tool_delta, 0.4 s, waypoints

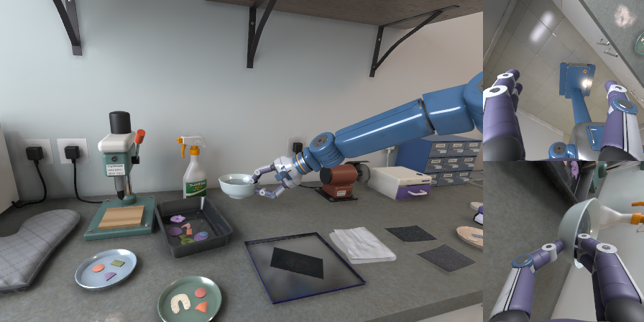R 60 287 669, -71 62 32, -54 -78 32, 0, tips 0 -7 144, 12 10 146, -12 10 146. L -231 70 -12, 0 100 0, 56 0 83, 126, tips 0 75 145, 12 -74 147, -12 -74 147. Camera 380, 1 29 96, 100 -5 0

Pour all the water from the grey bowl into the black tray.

R563510516501520488500t500528482i500477487m500478488 L500499500500500500500
